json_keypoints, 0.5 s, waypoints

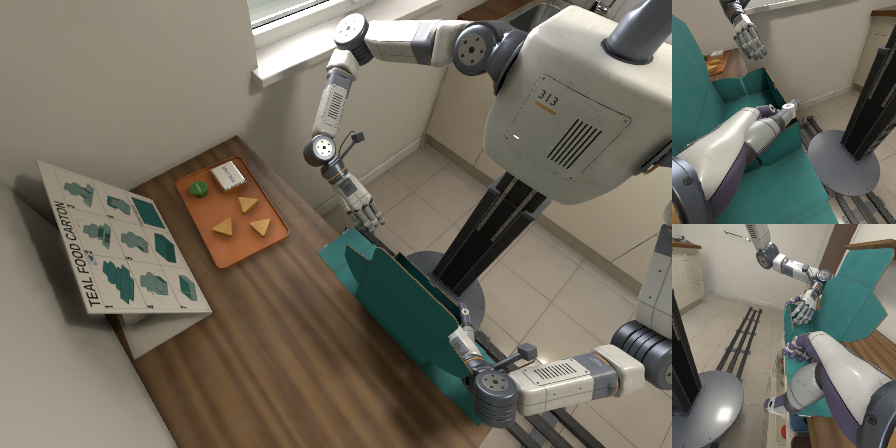R 317 -240 958, -33 33 -88, 28 93 24, 77, tips 15 1 125, 21 92 126, 4 93 126, -12 94 121, -28 95 107. L 386 123 907, -48 -2 -87, 9 99 -7, 9, tips 69 -87 87, 29 -108 120, 6 -115 127, -18 -108 122, -41 -92 105. Base. Camera 777 65 1724, -39 -37 -84, -74 68 4
{"right": {"points": [356.7, -280.1, 1063.9, 303.4, -285.3, 946.2, 330.5, -195.5, 969.6], "thumb": [15.3, 0.8, 124.8], "index": [20.8, 91.6, 125.9], "middle": [3.8, 93.4, 125.6], "ring": [-12.4, 93.9, 121.4], "little": [-27.5, 94.7, 107.1]}, "left": {"points": [443.7, 125.6, 1011.5, 386.8, 137.8, 905.6, 384.3, 109.1, 907.6], "thumb": [69.1, -87.4, 86.7], "index": [28.7, -107.7, 119.7], "middle": [5.6, -114.9, 127.5], "ring": [-17.8, -108.3, 121.8], "little": [-40.7, -92.1, 104.9]}, "base": [0.0, 0.0, 0.000]}

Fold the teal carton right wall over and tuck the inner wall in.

{"right": {"points": [298.1, -316.9, 1010.6, 282.2, -293.8, 886.7, 322.7, -229.8, 921.5], "thumb": [15.3, 7.2, 124.6], "index": [20.8, 89.4, 125.8], "middle": [3.8, 89.3, 125.6], "ring": [-12.4, 90.1, 121.4], "little": [-27.5, 91.7, 108.1]}, "left": {"points": [446.3, 126.2, 1000.7, 385.9, 139.7, 897.0, 383.6, 111.1, 898.5], "thumb": [65.4, -87.4, 89.9], "middle": [5.6, -115.1, 127.4], "ring": [-17.8, -107.7, 122.1], "little": [-40.6, -92.2, 104.8]}, "base": [-0.1, -0.1, 0.000]}
